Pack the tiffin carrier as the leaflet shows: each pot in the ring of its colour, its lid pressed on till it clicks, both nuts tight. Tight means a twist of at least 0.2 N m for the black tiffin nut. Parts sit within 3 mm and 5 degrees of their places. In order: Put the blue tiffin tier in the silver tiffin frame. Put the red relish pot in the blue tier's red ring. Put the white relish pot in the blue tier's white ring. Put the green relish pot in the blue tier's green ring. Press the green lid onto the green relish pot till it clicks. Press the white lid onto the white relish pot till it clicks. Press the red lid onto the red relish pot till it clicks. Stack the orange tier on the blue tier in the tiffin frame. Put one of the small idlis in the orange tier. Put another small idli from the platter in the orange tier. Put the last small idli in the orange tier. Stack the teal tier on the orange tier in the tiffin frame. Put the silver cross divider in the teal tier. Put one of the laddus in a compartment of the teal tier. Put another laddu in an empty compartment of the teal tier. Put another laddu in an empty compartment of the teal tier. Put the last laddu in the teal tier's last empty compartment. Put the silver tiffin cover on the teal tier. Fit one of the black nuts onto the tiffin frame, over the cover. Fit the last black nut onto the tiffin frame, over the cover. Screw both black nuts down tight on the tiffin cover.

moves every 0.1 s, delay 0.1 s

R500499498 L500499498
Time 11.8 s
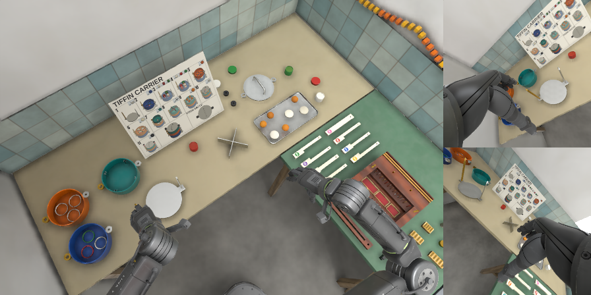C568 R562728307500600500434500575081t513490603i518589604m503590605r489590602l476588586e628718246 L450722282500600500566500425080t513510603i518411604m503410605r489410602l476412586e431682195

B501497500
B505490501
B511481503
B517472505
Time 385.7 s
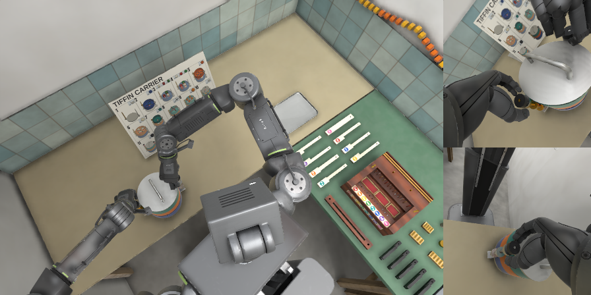C568 R459764327499599512511512401037t513514605i520563605m505564605r492534555l482533550e518694372 L423764302505599489542487410036t513485604i520437605m505436605r492467556l482467550e395693223

R501501499500474501500 L501500500501476501500e500499517
R501501500500482500500 L501500500500483500500
L501500500500490500500
hold
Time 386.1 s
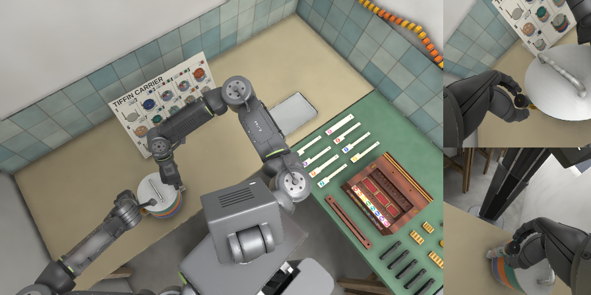C568 R459764327496599511535512407037t513514605i520563605m505564605r492534555l482533550e513694370 L423764302507599491561488421036t513485604i520437605m505436605r492467556l482467550e395693227

L501500499
hold
hold
Rt500503500i500499500m500498500 Lt500499500i500502500m500502500
Rt500506500i500496500m500495500 Lt500495500i500505500m500505500
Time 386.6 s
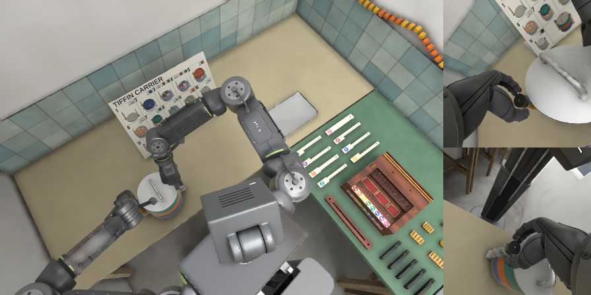C568 R459764327496599511536512407036t513515605i520563605m505563605r492534555l482533550e513694370 L423764302507599491562488422036t513485604i520437605m505437605r492467556l482467550e395693227

Rt500506500m500495500 Lm500505500
Rt500506500i500496500m500495500 Lt500496500i500505500m500506500
Rt500505500i500496500m500495500 Lt500496500i500505500m500506500
Rt500505500i500496500m500499500 Li500505500m500506500
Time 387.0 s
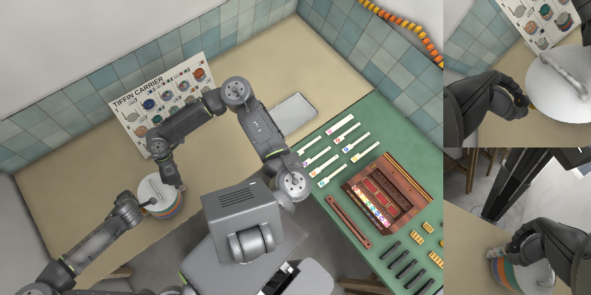C568 R459764327496599511535512407024t513522605i520558605m505558606r492534555l482533550e513694370 L423764302507599491562488422024t513480604i520443605m505443606r492467556l482467550e395693227

Rt500500499i500496500 Lt500496500i500501500m500500499
Rt500504499i500499500m500497499 Lt500498500i500502500m500503499
Rt500508497i499497499m500494498r500500499l500500499 Lt500494499i500504499m500505498r500500499
Rt501510498m500494498r500500497l501500498 Lt501490497i499507498m500508497r500500497l501500498
Lt501489497
R501499499500504500500t501508498r500500498l501500498 L502499500500504500500t501488497i499507498m499508498r500500497
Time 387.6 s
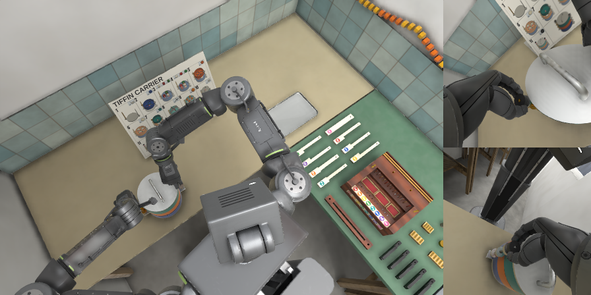C568 R459765327496599511535512407021t513524604i520557605m505557605r492534553l482533548e513694370 L423764302507599491562488422021t513478604i520445605m506444605r492467554l482467548e395693227

R501499499500509500500i500496499r500500498l500500498 L502499500500510500500l500500498
R501499499500518501500r500500498l500500498 L502499500500518500500r500500498
R501499499500525501500e514495506 L502499499500526500500r500500498l500500498
R501499500500533501500r500500498l500500498 L502499499500534500500
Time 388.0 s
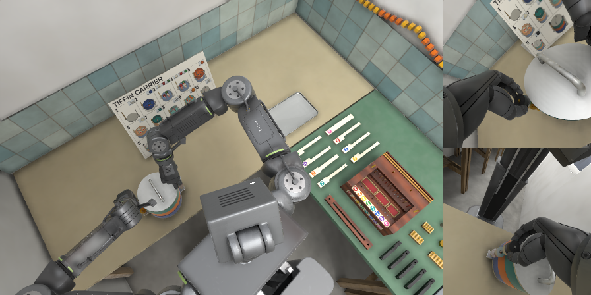C568 R458765327498599512524512404021t513523604i521557605m506557605r492534551l482533546e516694371 L423764302506599490552488415020t513478604i520446605m505445606r492467551l482467546e395693225

R501499500500539500500 L502499499500540500500t500488497r500500498l500499498
R501499500500544500500e519489506 L502499499500543500500
R501499499500546500500t501509498r500501498l500501499 L502499499500545500500
R500499500500545501500t501510497i499496499m499494498 L502499499500545500500r500499499l500499499
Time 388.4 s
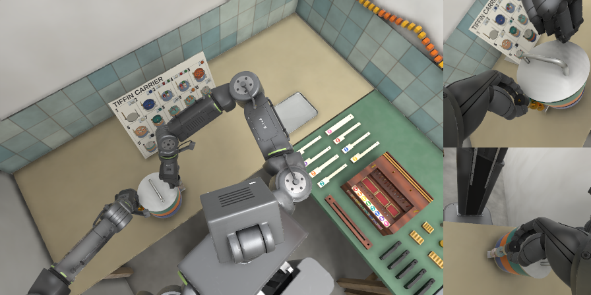C568 R459765327503599512480513403021t513524604i521557605m506557605r492534549l482533544e522690373 L423764302501599487510487401020t513478604i520445605m505445606r492467549l482466544e396690221

R501499500500544501500t501511497i499495499e511474500 L502499499501544500500e501496501
R500499500500543501500t501512497m500493498r499501499l500501499e507473498 L502499499501543500500
R501499499499542500500t501511497e507482499 L501499499500542500500
R500499499499540500500i498494498e507496501 L501499500500541500500r499499499l500500499
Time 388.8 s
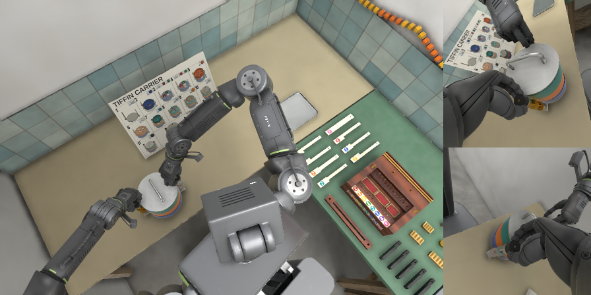C568 R459765327508599510436513424020t513524604i521557605m505557605r492535547l482535543e526682373 L423764302494599489462488408020t513478604i520445605m505445606r492466548l482465543e396689221

R500499499499539501500i498494499r500501499 L501499500500539499500
R500499500500540500500 L502499499500540499500
R500499500500542501500 L501499499500541499500
R500499500500544501500 L501499499500544500500
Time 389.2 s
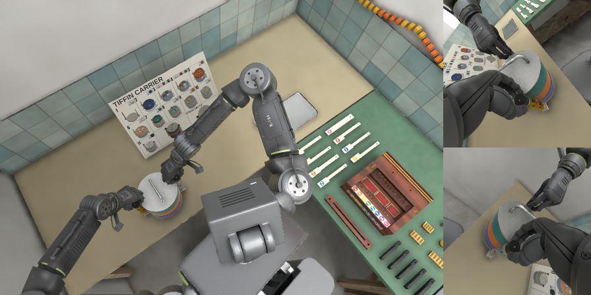C568 R459765327512599505410513459020t513524604i520557605m506557605r491536547l482535543e528684374 L423764302490599492426488434020t514478604i520445605m505445606r491465547l482465543e395692225

R500499500500546501500 L501499499500545500500
R500499501500546501500 L501499499500546500500e501508527
R500499501500546501500 L501499499499546500500e502501530
R500499501501542501500e480507495 L501499499499542500500
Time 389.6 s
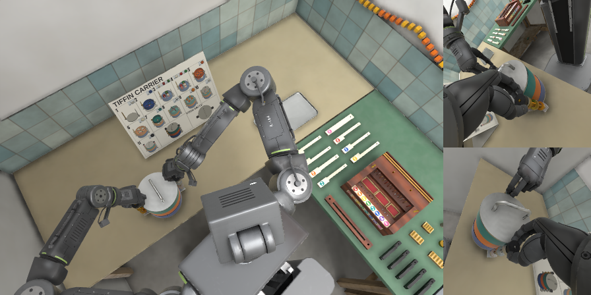C568 R459765327513599499401513508021t513524604i520557605m506556605r492536547l482535543e526690375 L423764302488599498403488478020t514478604i520445605m505445606r491465547l482465543e396695233

R500499500501537501500 L501499499499538500500e504495528
R500499500501530500500t500512497m500495499e479497493 L501499499500530501500t498488497i499507498m501507497r500499499
R500499500500523500500e481491492 L501499500500523501500e504490520
R501499500500515500500 L501499500500515501500
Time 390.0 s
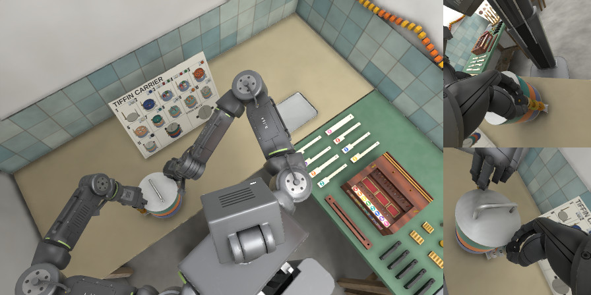C568 R459765327511599494413512547021t513523605i520556605m506556605r492536547l482535543e520691373 L423764302488599503403488519020t513478604i520445605m505445606r491464547l482465542e397693240

R501499500
hold
Rt501510498i500498499m500497499
Rt501511497i500497499
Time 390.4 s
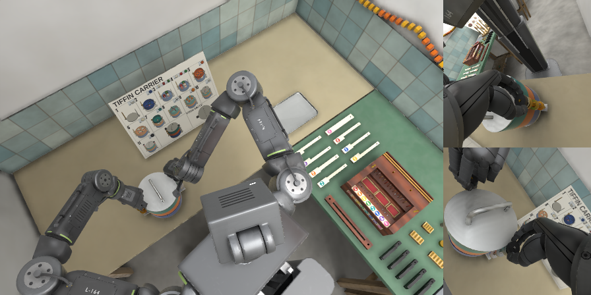C568 R459765327510599494418512555021t512523605i520556605m506556606r492536547l482535543e518689372 L423764302488599504405488528020t513478604i520445605m506445606r491464547l482465542e397692242

Rt501512497m499496498
Rt501507498i499498499m500497499 Lt499493498i499504499m500504498
Rt500501500i499500500m500499500 Lt500499500i500501500m500501500
Rt500499500i500501500m500501500 Lt500501500i500499500m500499500
Rt500499500i500502500m500502500 Lt500501500i500499500m500499500
R501499500t500498500i500502500m500503500 Lt500502500i500498500m500498500
Rt500498500i500503500m500503500 Lt500503500i500498500m500498500
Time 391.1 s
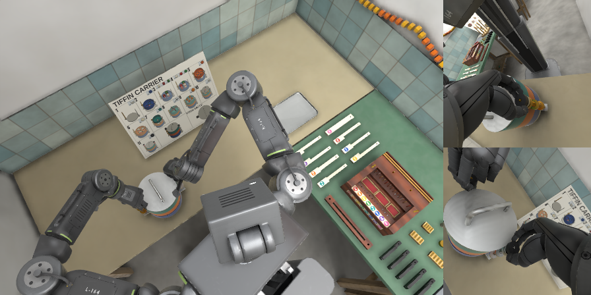C568 R459764327510599493418512555026t512520605i520558605m505558606r492536547l482535543e518689372 L423764302488599504405487528025t513480605i521443606m506443606r491464547l482465542e397692242

Rt500493500i500506501m500506500r500499502l500500501 Lt500506500i500493500m500493500r500501502l500501502
Rt500495500i500504501r500499503l500499503 Lt500504500r500501503
Ri500502500r500497504l501498504 Lm499496499r500501506l501502505
Rr500499505l501499504 Ll500500503
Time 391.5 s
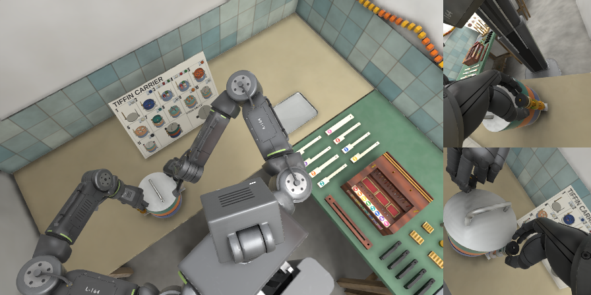C568 R459764327510599493418512555036t512515605i520563606m505564606r492534550l482534545e518689372 L423764302488599504405487528036t513485605i521436606m506436606r491466550l482466545e397692242

Ri500501500l500500503 Li499500500r500500502l500500502
Ri500501500r500501503l500500502 Lr500500502l500500501
R501499499500498500500r500500502 L501499499500498500500
R501499499500493500500t500501500l500500501 L501499499500493500500l501500501
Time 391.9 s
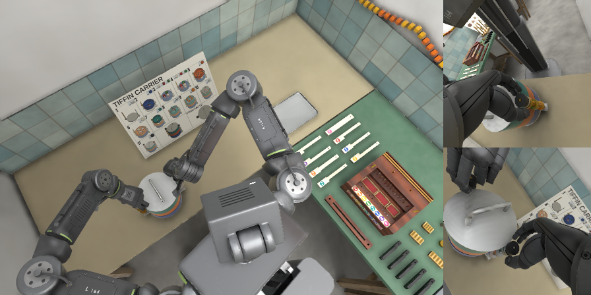C568 R459764327510599493417512555037t512514605i520564605m505564606r492534554l482533549e518689372 L423764302488599504405487528036t513485605i520436606m505436605r491466554l482467548e397692242

R501498499500486500500r500500501l500500501 L501498499500486500500r500500502l501500501
R501498499500477500500r500500501e513492504 L501498500500478500500l500500501e498497488
R501499499500468500500 L501499500500470500500l500500501
R501499499500459500500 L501499500500462500500l500500501
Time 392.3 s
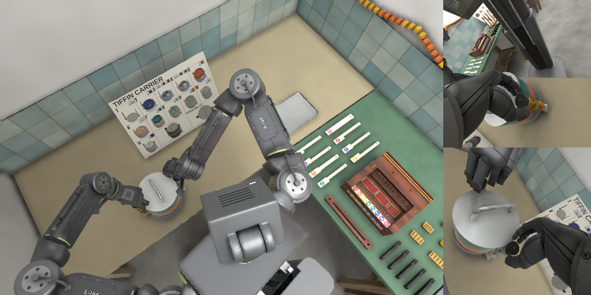C568 R459764327512599496407513535036t512515605i520564605m505564606r492534555l482533550e522687373 L423764302487599501401487507036t513485605i520436606m505436605r492466555l482467549e396691239

R501499499500452500500e517482502 L501500500500454500500e497494474
R501499499500447500500 L500499500501449500500
R501499499499444500500e508486499 L500499500501447500500
R500499499499445501500e505494500 L501499500501448499500
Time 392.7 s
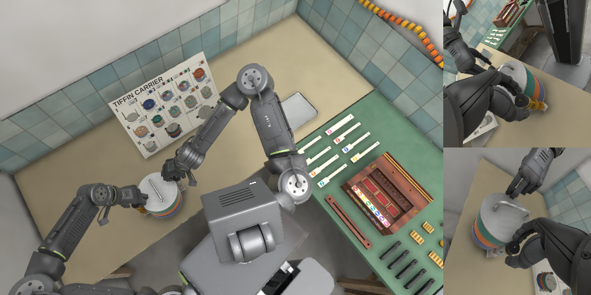C568 R459764327514599504403514479036t512515605i520564605m505564606r492534555l482533550e526681373 L423764302488599494412486455036t513485605i520436606m505436605r492466555l482467549e396689230

R500498499499447501500 L501499500501450499500e500494476
R500498500499450502500 L501499500501452499500e500500479
R500498499499451501500 L502499500501453499500e500505482
R500499498499450500500 L501499500501452499500e500508486
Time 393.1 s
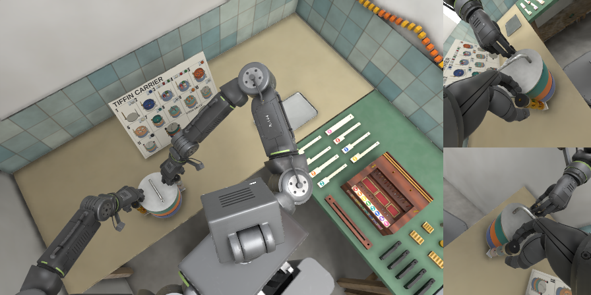C568 R459764327509599510430514430036t512515605i520564605m505564606r492534555l482533550e526682373 L423764302493599489449487415036t513485605i520436606m505436605r492466555l482467549e396687223

R501500498499447500500 L501499500501450500500
R502499499499444500500 L501498500501447500500
R502499499499443500500 L500498501501446500500
R502499499499444500500e472517491 L500498501502447500500
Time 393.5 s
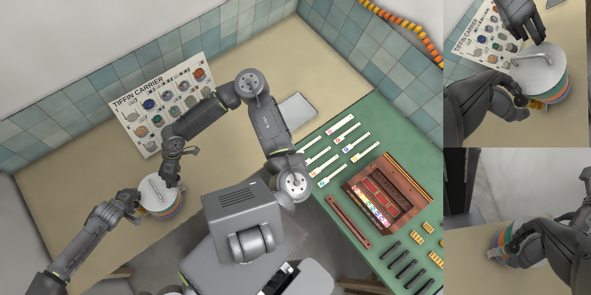C568 R459764327502599513483513402036t512515605i520564605m505564606r492534555l482533550e522692373 L423764302500599487503487401036t513485605i520436606m505436605r492466555l482467549e396691220

R502500499499449500500e471508489 L500499501502451501500
R502500499499455500500 L500500500501458501500
R502500499500463500500e475495488 L500500500501465501500e499504519
R502500499500472500500e477489488 L501500500500473500500
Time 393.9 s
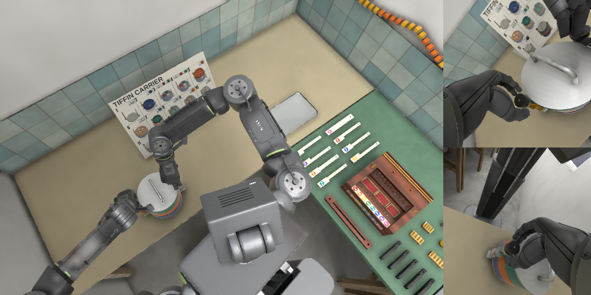C568 R459764327496599511535512407036t512515605i520564605m505564606r492534555l482533550e514694370 L423764302506599490551488415036t513485605i520436606m505436605r492466555l482467549e395694224

R501500500501480500500 L501500500500481500500
Re488492493 L501500500500489500500
R501500500
hold
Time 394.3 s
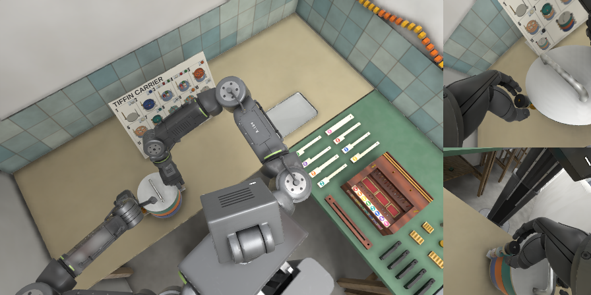C568 R459764327494599511551513415036t512515605i520564605m505564606r492534555l482533550e509690368 L423764302508599491564488424036t513485605i520436606m505436605r492466555l482467549e395694228

hold
hold
Rt500505500i500495500m500495500 Lt499495500i500505500m500504500
Rt500506500m500494500 Li500506500m500505500
Rt500506500i500495500m500494500 Lt500495500i500506500m500505500
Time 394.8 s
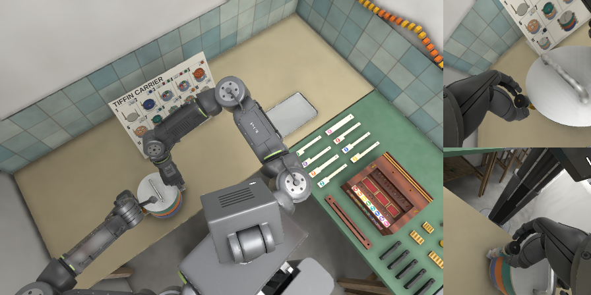C568 R459764327494599511551513415029t512519605i520560605m505560606r492534555l482533550e509690368 L423764302508599491564488425029t512482605i520440606m505439605r492466555l482467549e395694228

Rt500506500i500494500m500494500 Lt500495500i500506500m500505500
Rt500505500i500495500m500499500 Lt500496500i500506500m500505500
Rt500500499m500499499 Lt500501500i500507500m500505500
Rt501505498m500496498 Lt500497499i500503499m500501499
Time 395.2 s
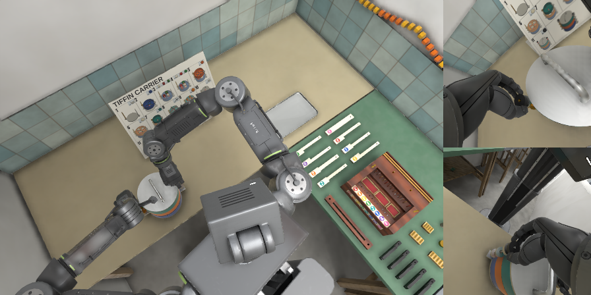C568 R459764327494599511551513415023t512522605i520556606m505558606r492534555l482533550e509690368 L423764302508599491564488424023t513480605i520445606m505444606r492466555l482467549e395694228

Rt501510497i499496498m500493497r500500498l501500498 Lt501492498i499504498m500502499r500500499
Rt501509498m500494498 Lt501486497i499505498m500503499r500500497l500500498
Rr500500497 Li499507498m500505498l501500498
R501499500500502500500l500500498 L501499499500502500500t501487497
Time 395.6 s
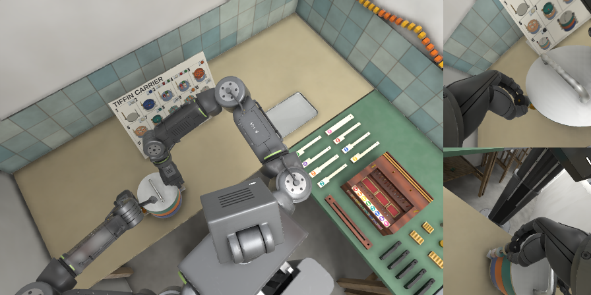C568 R459765327494599511551513415021t513523604i520556605m505557605r492534553l482533548e509690368 L423764302508599491564488424021t513478604i520445606m505444605r492466553l482467548e395694228

R501499500500507500500r500500498 L501499499500506500500i499508498m500506498r500500498l501499498
R501499500500515500500r500500498l500500498 L501499499500513501500r500500498
R501499499500524500500e512497506 L502499500500521501500t500488497r500500498l500500498e500494490
R501499499500532500500t501509498i499495499r500500498l500501498 L502499500500528500500
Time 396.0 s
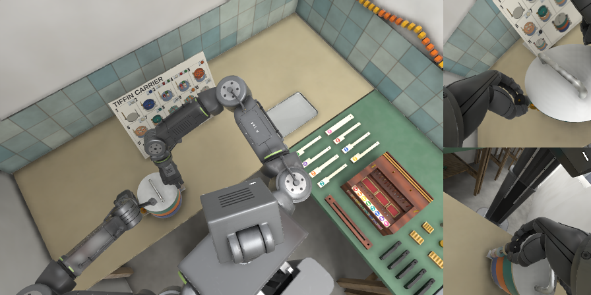C568 R459765327496599512539513409021t512523604i520556605m505557605r492534551l482533546e511690369 L423764302506599490555488417020t513478604i520445606m505444605r492466551l482466546e395694226

R500499499500539501500t501510497m500493498r500500498e519491508 L502499500500535500500m500505498r500500498l500500498
R500499500500545501500r500500498l500501498 L502499499500539500500
R500499500500548501500r500501498 L502499499500542500500
R500499500499549500500t501511497i499494499l500501499e520481505 L501499499500543500500r500499498l500499499
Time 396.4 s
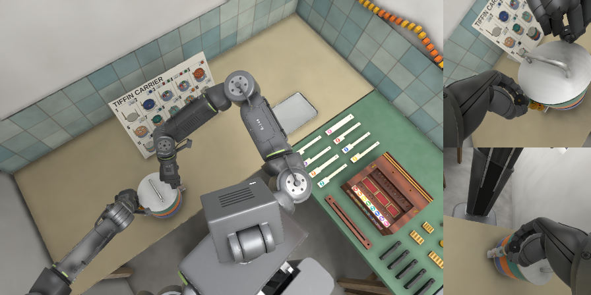C568 R459765327501599513493513401021t512523604i520556605m506557605r492534548l482534543e518687371 L423764302502599488517488402020t513478604i520445606m505444605r492466549l482466544e396691221

R500499500499549501500m499493498 L501499500500543500500
R500499500500548501500r500501499e511473498 L501499500500542500500e500496501
R500499500500548501500e508476497 L501499500500542500500
R500499500500545500500e504481496 L501499500501540500500
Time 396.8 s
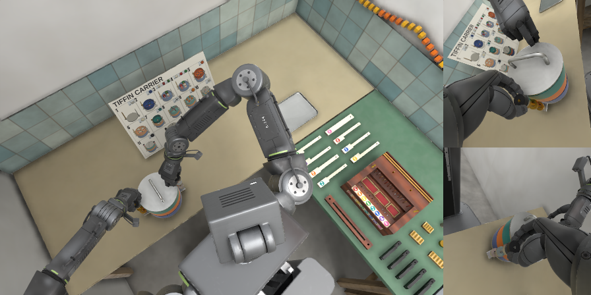C568 R459765327508599511442513420021t513523604i520556605m505556605r492535547l482535543e522678371 L423764302496599488469487406020t513478604i520445606m505444605r492465548l482465543e396689221

R500499500499539501500e504487498 L501499500501535499500
R501499500499534501500 L501499500500531499500
R501499500499532500500 L501499500500528500500
R501499500500533500500t500508499i499495499m500496499r499501500 L501499500500530500500
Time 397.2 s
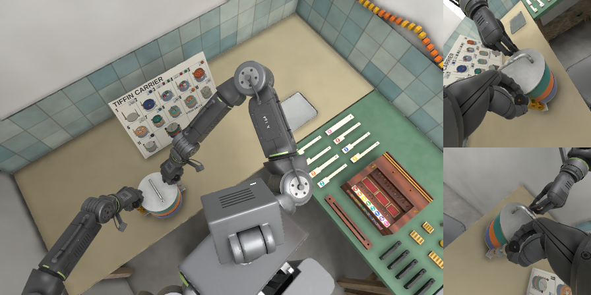C568 R459765327511599506414513450020t513523604i520556605m505556605r492535547l482535543e524675371 L423764302492599491437488423020t513478605i520445606m505444605r492465548l482465543e396690223

R501499500500539500500 L501499499500534500500
R500499501500544501500t501508498 L501499499500539500500
R500499501500548501500t501510497i499494498m500494498 L502499499500542501500
R500499501501549501500t501511497 L502500499500543500500e501506527
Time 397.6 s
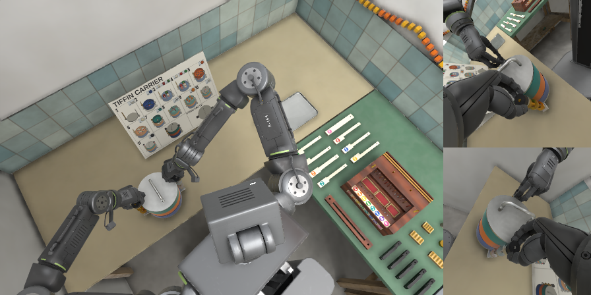C568 R459765327513599501401513493021t512523604i520556606m505557606r491536547l482535543e525682373 L423764302489599495412488455020t514478605i520445606m505444605r492465548l482465543e395694227

R500499501501550501500i499493498 L501500499500543500500
R500499501501548501500m500494498e479515495 L501499500500542500500e502499531
R501499501500544501500t501512497e475503491 L501499500499538501500
R501499501500537501500e473491488 L501499500499533501500
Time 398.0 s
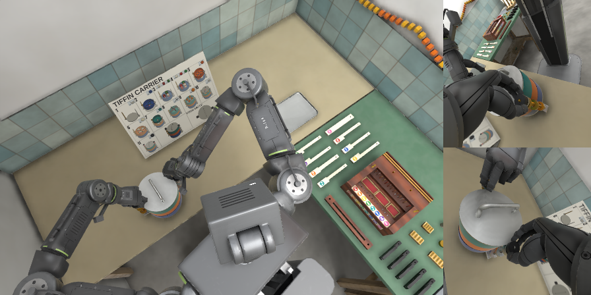C568 R459765327512599494412513545020t512523605i520555605m505556605r491536547l482535543e520688372 L423764302488599501401488499020t514478605i520445606m505444605r492465548l482465543e396694236

R501499501500529501500e475484487 L501499500499526501500e504496520
R501499500501521500500e479483488 L501499500500519501500
hold
hold
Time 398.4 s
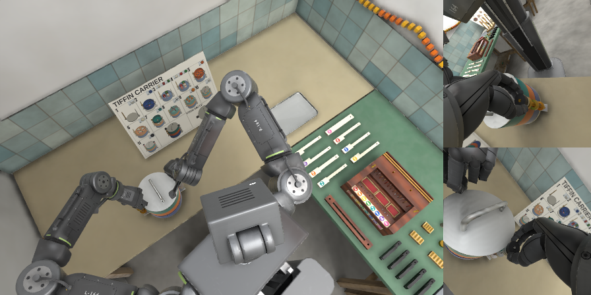C568 R459765327509599492427512568020t512523605i520555605m505556605r491536547l482535543e513683368 L423764302489599503403488523020t514478605i520445606m505444605r492465548l482465543e397694241

hold
hold
Lt498488497r500499499
Rt502511497i499496499m500496498 Lt498490497i499507498m500504499
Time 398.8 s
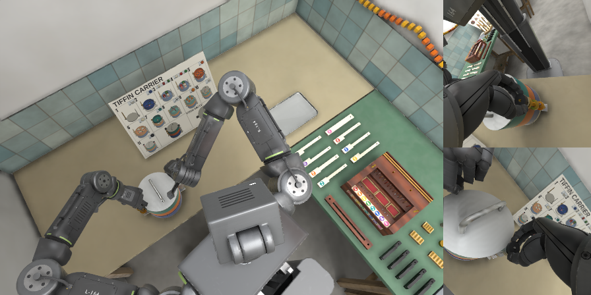C568 R459765327509599492428512569020t512523605i520555605m505556605r491536547l482535543e512683368 L423764302488599504404488524020t514478605i520445606m505444605r492465547l482465543e397693241

Rt501505499i499498499m500498499e499496499 Lt499496499i500503499m500502499e501496504
Rt500499500i500501500m500501500e498493498 Lt500501500i500499500m500499500r500501501
R501499501t500499500i500501500 Lt500501500
Rt500499500i500502500m500502500 Lt500502500i499498500m500498500
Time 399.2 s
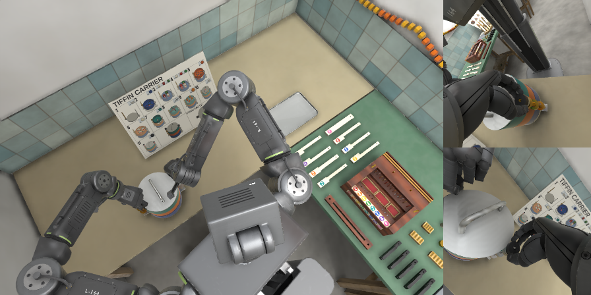C568 R459764327509599492428512569024t512521605i520556605m505557605r491536547l482535543e512681367 L423764302488599503404488524024t514479605i521444606m505443605r492465548l482465543e397692241

Rt500498500i500502500m500503500 Lt500502500i500498500m500498500
Rt500496500i500504500m500505500 Lt500504500i500495500m500496500
Rt501494499i500506500m500506500r500500503l500500502 Lt499505500i500493499m500495500r500500502l500501503
Rt501496500m500504500r500498505l500498504 Lr500501505
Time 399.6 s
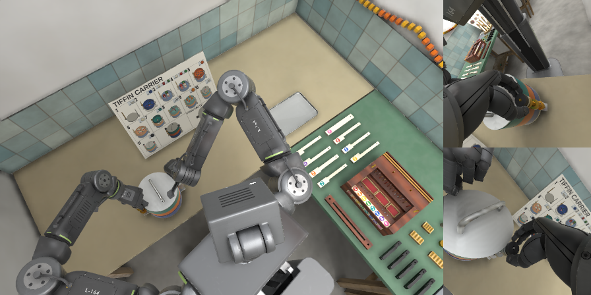C568 R459764327509599492428512569032t512517605i520561605m505562605r491536548l482535543e512681367 L423764302488599503404487524032t514483605i520439606m505439605r492465548l482465544e397692241

Rr500499503l501497504 Lt499502500i500498500l501502503
Rr500499504l501499504 Lm500499500r500500502l501502503
R501499499500496500500r500499504l500500502 L501499499500496500500r500500502
R501498499500489500500 L501498499500490500500
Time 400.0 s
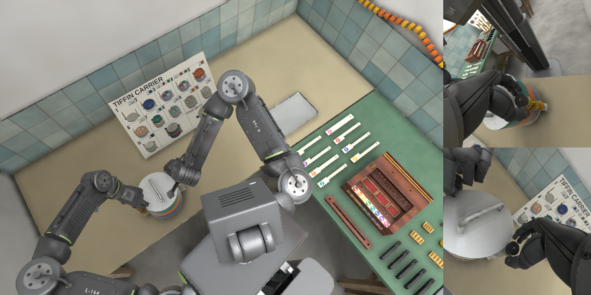C568 R459764327509599492428512568037t512514605i520563605m505564606r491534554l482533548e512681367 L423764302488599503404487524036t513485605i520436606m506437605r492466553l482468548e397692241

R501498499500480500500l500500501e512493505 L501498500500482500500r500500502l500500501e498497491
R501498499500472500500 L501498500500475500500r500500502
R501499499500463500500 L501499500500466500500
R501500499499454500500l501500501e523489506 L501500500500458500500l500499501e497495476
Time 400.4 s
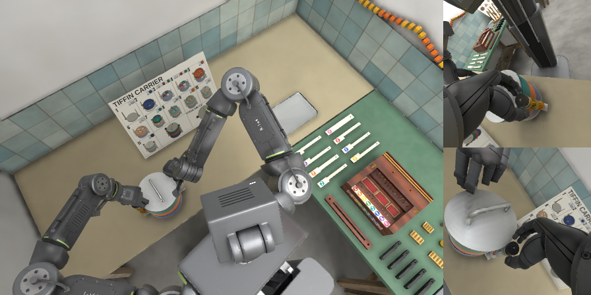C568 R459764327512599495412513545037t512514605i520564605m505564606r491534555l482533549e516679369 L423764302487599500401487499036t513485605i520436606m506437605r492466555l482468549e396691237

R501500499499447500500e527494509 L501500500500452500500
R502499499499443500500e527502510 L501499500501448500500
R502499499499441500500e523508510 L501499500501447500500
R501499500499442501500e517512509 L501499500501447499500e501494474
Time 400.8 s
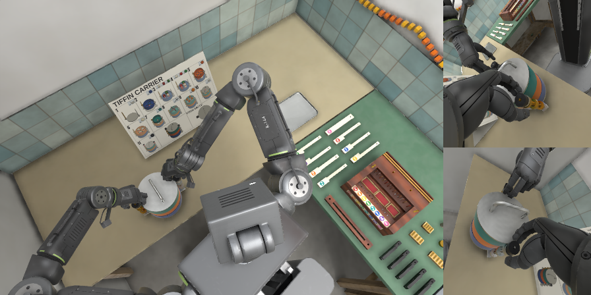C568 R459764327514599503402515486037t512514605i520564605m505564606r491534555l482533550e524678372 L423764302488599493417486446036t513485605i520436606m506437605r492466556l482467550e396687228

R500499500499449502500e512516507 L501499500501454499500
R499498499499458502500 L501499500501462499500e500503484
R500499499499460501500 L501499500501463499500e500505487
R500499499499455501500 L501498500501459500500
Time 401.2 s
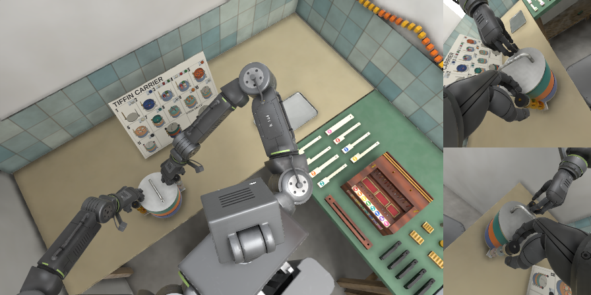C568 R459764327510599509423513438037t512514605i520564605m505564606r491534555l482533550e527682374 L423764302493599489452487413036t513485605i520436606m506437605r492466556l482467550e396687222

R501499499499448500500 L501499500500452500500
R502499498499442500500 L501499500501448500500
R502499498499442500500 L501499501501448500500
R502499498499444500500e475520493 L500498501502449500500
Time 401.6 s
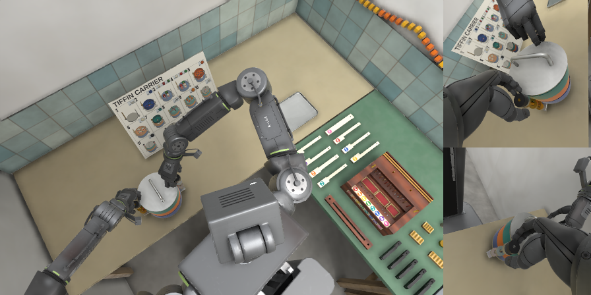C568 R459764327504599513472513405037t512514605i520564605m505564606r491534555l482533550e524692374 L423764302500599487504487401036t513485605i520436606m506437605r492466556l482467550e396690221

R502500498499450500500 L500499500502455500500
R502500499499457500500e474504490 L500500500501461501500
R501501499500466500500 L501500500501469501500
R501501500500475500500 L501500500500477501500e500500517
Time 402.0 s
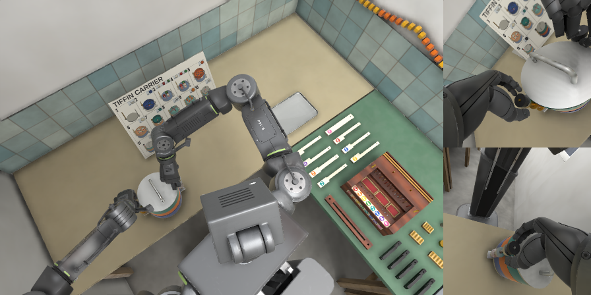C568 R459764327497599512523512403037t512514605i520564605m505564606r491534555l482533550e516694371 L423764302506599489548488413036t513485605i520436606m506437605r492466556l482467550e395693225

R501501500500484500500 L501500500500485500500
hold
hold
hold
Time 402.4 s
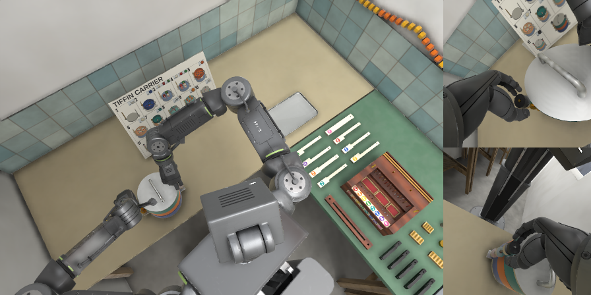C568 R459765327496599511536512407037t512514605i520564605m505564606r491534555l482533550e513695370 L423764302507599490559488420036t513485605i520436606m506437605r492466556l482467550e395693227

hold
Rt500503500i500499501m500498500 Lt500498500i500503500m500501500
Rt500506500i500495501m500494500 Lt500494500i500506500m500505500
Rt500506500i500495500 Li500507500
Rt500506500i500493500m500494500 Lt500495500i500507500m500505500
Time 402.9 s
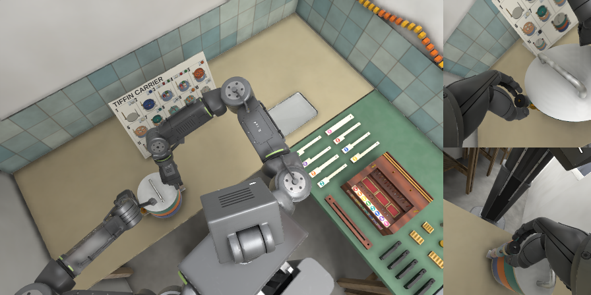C568 R459765327496599511536512407028t513519605i520560606m505559606r491534555l482533550e513695370 L423764302507599490559488420027t513481605i520442606m505440605r492466556l482467550e395693227

Rt500505500i500493500m500494500 Lt499495500i500507500m500505500
Rt500505500i500493500m500499500 Lt499500499m500505500
Rt500502499i499497499m500498499 Lt500501500i499502499m500502500
Rt501507498i499496498m500496498r500500499l500500499 Lt500494499i499505498
Rt501511497i498493498m500493498r500500497l500500498 Lt501488498i499507498m500503499r500500498l500500498
